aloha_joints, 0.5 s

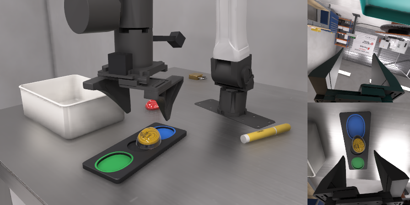R joints 10 9 105 65 90 -19, 328 -269 74, 0 0 -100, -48 87 0, 75. L joints -1 -48 163 -8 88 2, 350 299 117, 96 -2 -30, 1 100 -4, 75. Camera 593 122 254, -55 -77 -33, -82 58 0
[-0.022, -0.846, 2.851, -0.134, 1.532, 0.029, 1.00, 0.171, 0.164, 1.835, 1.141, 1.573, -0.335, 1.00]

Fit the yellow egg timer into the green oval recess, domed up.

[-0.022, -0.846, 2.851, -0.134, 1.532, 0.029, 1.00, 0.170, 0.172, 1.865, 1.104, 1.573, -0.341, 1.00]
